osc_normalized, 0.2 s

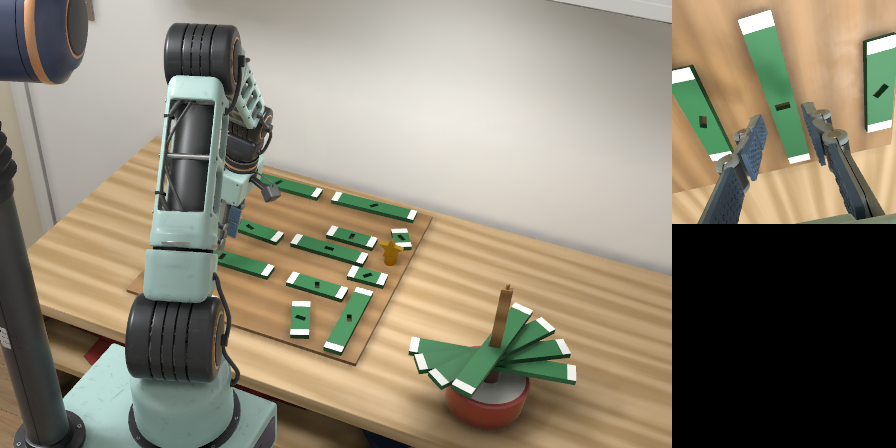R 522 219 78, -1 20 -98, -100 -2 0, 43. Base. Camera -583 -447 1105, 73 29 -61, 39 -92 4

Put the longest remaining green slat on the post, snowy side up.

[0.003, 0.060, -0.068, 0.000, 0.000, 0.000, 0.38, 0.000, 0.000, 0.000]
